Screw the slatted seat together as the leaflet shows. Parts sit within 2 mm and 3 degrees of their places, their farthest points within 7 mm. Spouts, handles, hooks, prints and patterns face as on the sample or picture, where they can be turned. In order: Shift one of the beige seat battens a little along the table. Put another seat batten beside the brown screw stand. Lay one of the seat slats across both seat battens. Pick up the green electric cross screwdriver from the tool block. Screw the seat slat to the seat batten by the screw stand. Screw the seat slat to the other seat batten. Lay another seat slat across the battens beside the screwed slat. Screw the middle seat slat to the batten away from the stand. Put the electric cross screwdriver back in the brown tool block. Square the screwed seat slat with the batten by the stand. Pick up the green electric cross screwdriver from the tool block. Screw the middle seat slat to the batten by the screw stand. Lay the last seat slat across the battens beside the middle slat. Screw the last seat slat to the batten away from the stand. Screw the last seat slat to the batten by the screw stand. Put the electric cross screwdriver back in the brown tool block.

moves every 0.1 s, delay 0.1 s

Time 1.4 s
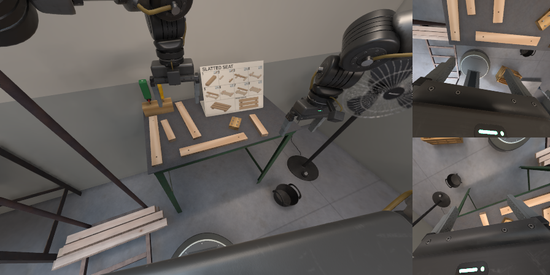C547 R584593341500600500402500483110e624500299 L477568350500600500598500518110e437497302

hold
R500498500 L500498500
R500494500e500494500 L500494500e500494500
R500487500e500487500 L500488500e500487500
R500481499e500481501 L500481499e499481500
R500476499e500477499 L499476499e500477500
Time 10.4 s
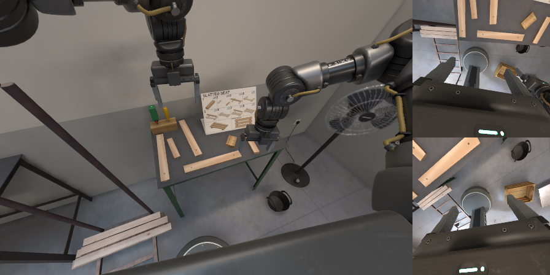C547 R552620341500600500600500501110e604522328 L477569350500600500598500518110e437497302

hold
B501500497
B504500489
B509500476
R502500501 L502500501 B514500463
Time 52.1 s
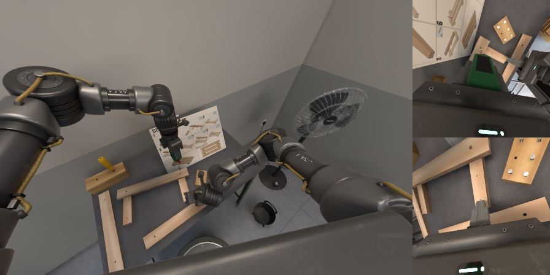C547 R476679315452582532585534541000e562600330 L463637346500600500558500419042e415543317

R490512503502500503500
R497513500
R499510499
R500508499
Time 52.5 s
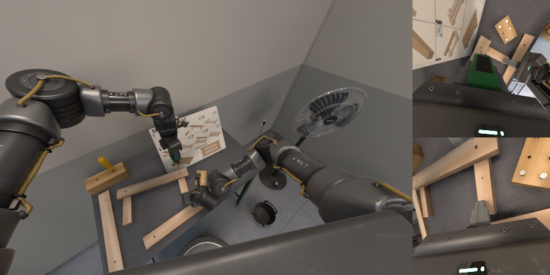C548 R473683315450580534584535541000e560602329 L462638346500600500558500419042e415543317

R500505499
R501505500
R501505500
R501506499
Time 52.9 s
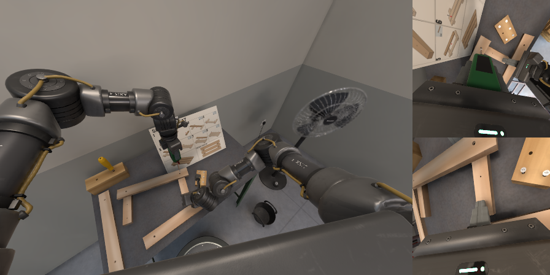C547 R473685315450580534584535541000e560603328 L462638346500600500558500419042e415543317

R501508499
R501509499
hold
hold
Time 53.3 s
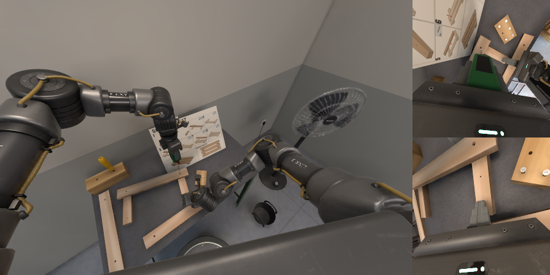C547 R472685316449579534584536541000e560603329 L462638346500600500558500419042e415543318

hold
hold
L500499502
hold
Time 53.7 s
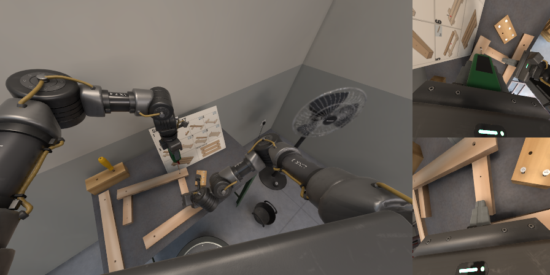C547 R473685316449579535584536541000e560603329 L462638346500600500558500419042e415543318

hold
hold
L498504501
L496508500
L497511500
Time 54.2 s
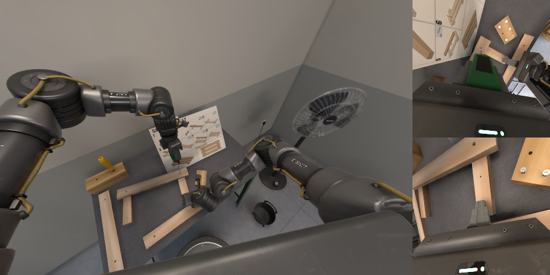C547 R473685316449579535584536541000e560603329 L462639346500600500558500419042e415545318

L498511500
L499511501
L499511501
L499510502
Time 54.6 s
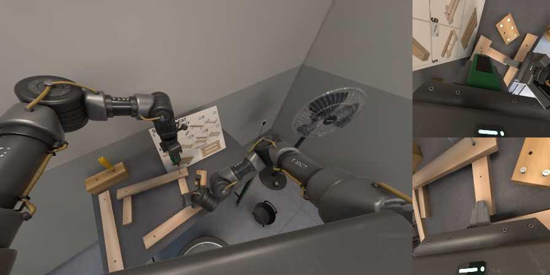C547 R473685316449579535584536541000e560603329 L462643346500600500558500419042e415548318

L499509502
hold
L499504501501500500500
hold
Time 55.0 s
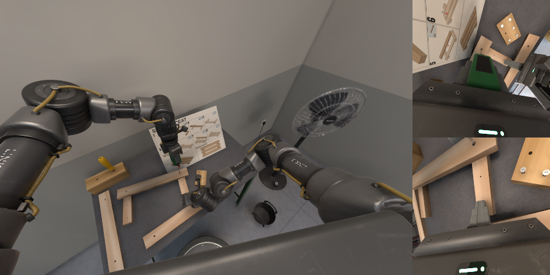C547 R472685316449579535584536541000e560603329 L461645347500600499558500419042e415549319

hold
hold
hold
hold
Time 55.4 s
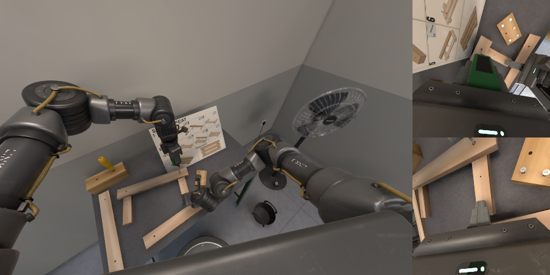C547 R473685316449579535584536541000e560603329 L461646346500600500558500419042e415550318

L500502502
hold
hold
L499503502
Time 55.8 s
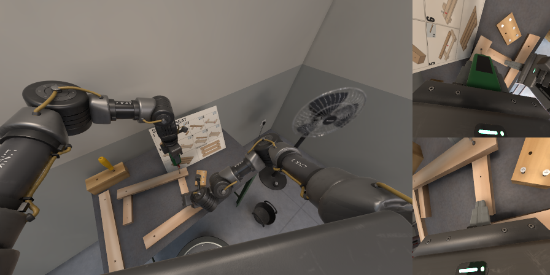C547 R473685316449579535584536541000e560603329 L462646347500600499559500419042e415550319

hold
hold
hold
L499505502
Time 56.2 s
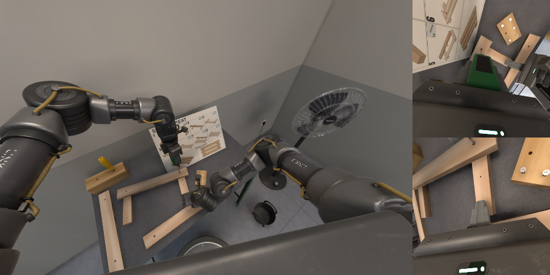C547 R472685316449579535584536541000e560603329 L461646347500600499559499419042e415550319

R501509500 L499507503
L499509503
L499510503
hold
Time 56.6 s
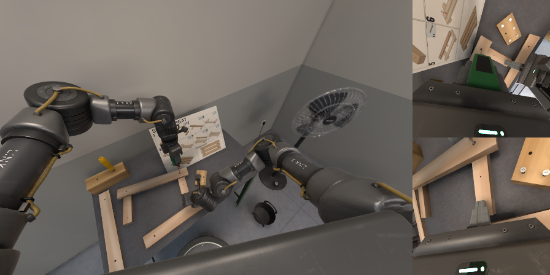C547 R472685317449579535584536541000e560603329 L461646347500600499559499419042e415550319

L499510503
L499511503
hold
hold
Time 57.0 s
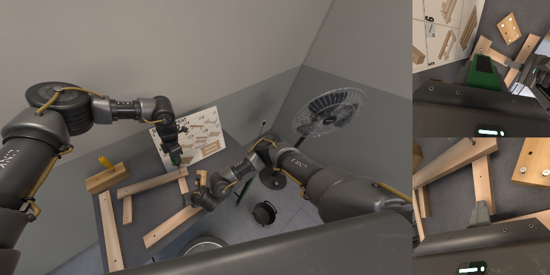C547 R472685317449579535584536541000e560603329 L461647347500600499559499419042e416550319

L499511503
hold
hold
L499511503
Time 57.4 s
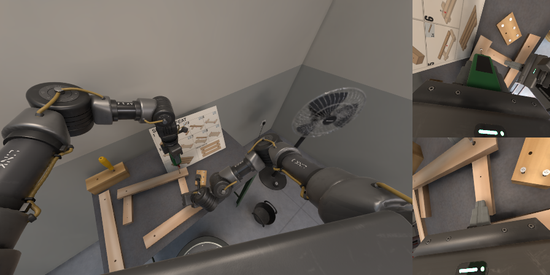C547 R472685317449579535584536541000e560603329 L461647347500600499559499419042e416551319

hold
hold
L499511503
hold
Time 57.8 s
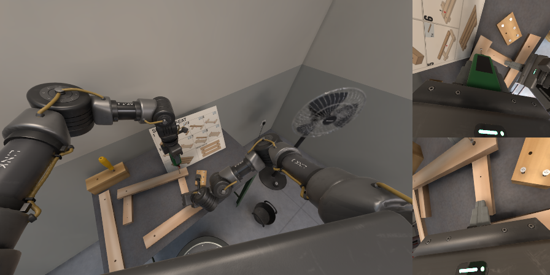C547 R472685317449579535584536541000e560603329 L461647347500600499559499419042e416551319

hold
L499511503
hold
hold
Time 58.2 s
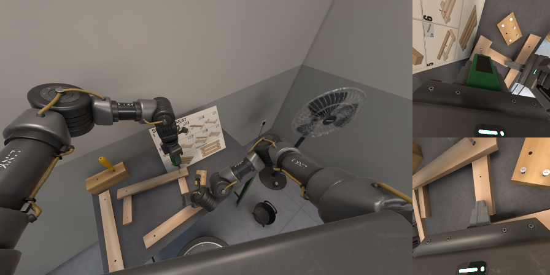C547 R472685317449579535584536541000e560603329 L461648347500600499559499419042e416551319

hold
L499511503
hold
hold
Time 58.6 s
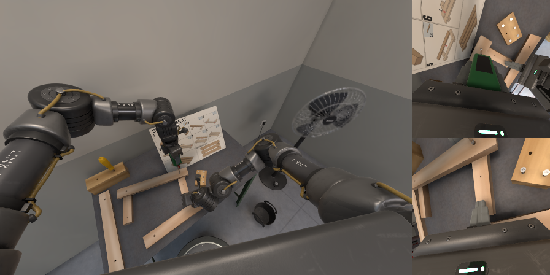C547 R472685317449579535584536541000e560603329 L461648347500600499559499419042e416552319

L499511503
hold
hold
L499511503
